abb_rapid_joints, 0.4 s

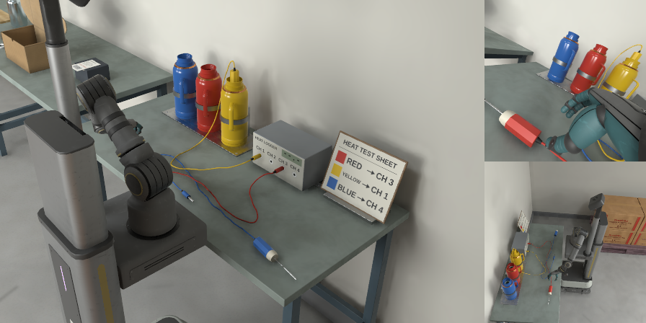R joints -100 43 -27 101 107 -28 -28, 280 500 94, 18 40 -90, 98 2 21, 45, tips 13 11 105, 17 68 105, 3 68 105. Torso joints 468. Base. Camera -561 -1078 1083, 56 64 -53, 75 -66 1
MoveAbsJ [-100.3,42.5,-26.9,100.6,107.3,-28.1,-28.1], vmax, fine, tool0;
g_MoveTo 44.9;
Set_thumb [12.8,10.6,104.5];
Set_index [17.4,67.8,105.3];
Set_middle [3.4,68.4,105.2];
Set_torso [468.3];
Set_base [0.0,0.0,0.0];

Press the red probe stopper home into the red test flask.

MoveAbsJ [-98.4,48.5,-24.1,94.1,111.8,-30.9,-28.1], vmax, fine, tool0;
g_MoveTo 44.7;
Set_thumb [12.6,10.8,104.5];
Set_index [17.4,67.7,105.3];
Set_middle [2.9,68.9,105.2];
